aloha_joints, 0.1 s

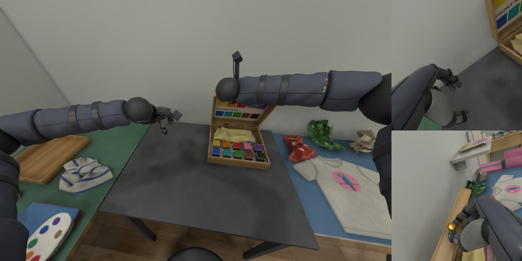R joints 112 21 -111 92 -130 102 1, 675 -169 1108, 85 -5 -53, -6 -100 0, 4, tips 16 34 124, 16 60 126, 7 45 65, -10 42 58, -21 41 53. L joints 94 51 -92 119 49 -71 72, 565 169 992, 17 -1 -99, -98 6 -17, 45, tips 15 -17 124, 24 -76 125, 6 -77 126, -10 -40 66, -21 -39 60. Torso joints 651. Base. Head 5 42. Camera 134 7 1370, 74 7 -67, 9 -100 0
[1.648, 0.898, -1.614, 2.074, 0.855, -1.238, 1.257, 0.46, 0.015, -0.017, 0.124, 0.024, -0.076, 0.125, 0.006, -0.077, 0.126, -0.010, -0.040, 0.066, -0.021, -0.039, 0.060, 1.950, 0.359, -1.938, 1.613, -2.271, 1.789, 0.011, 0.04, 0.016, 0.034, 0.124, 0.016, 0.060, 0.126, 0.007, 0.045, 0.065, -0.010, 0.042, 0.058, -0.021, 0.041, 0.053, 0.651, 0.000, 0.000, 0.000, 0.088, 0.731]

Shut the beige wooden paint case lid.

[1.649, 0.900, -1.614, 2.076, 0.855, -1.238, 1.257, 0.47, 0.015, -0.018, 0.124, 0.024, -0.076, 0.125, 0.006, -0.077, 0.126, -0.010, -0.040, 0.066, -0.021, -0.039, 0.060, 1.951, 0.360, -1.938, 1.627, -2.267, 1.799, 0.019, 0.00, 0.017, 0.039, 0.123, 0.017, 0.055, 0.124, 0.007, 0.044, 0.065, -0.010, 0.042, 0.058, -0.021, 0.041, 0.053, 0.651, 0.000, 0.000, 0.000, 0.090, 0.732]
